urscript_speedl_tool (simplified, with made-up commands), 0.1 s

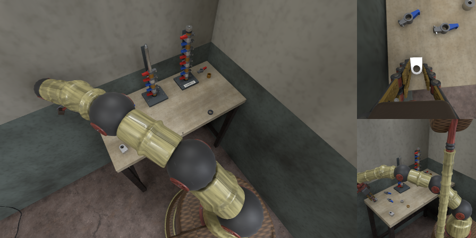R -393 753 493, 37 91 20, 48 -1 -88, 28. Base. Camera 1501, 1 85 52, 100 -1 0

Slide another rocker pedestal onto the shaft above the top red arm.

speedl(in_tool([0.032, 0.001, -0.066, 0.00, 0.00, 0.00]), a=5)
rq_move(221)
set_base([0.000, 0.000, 0.00])
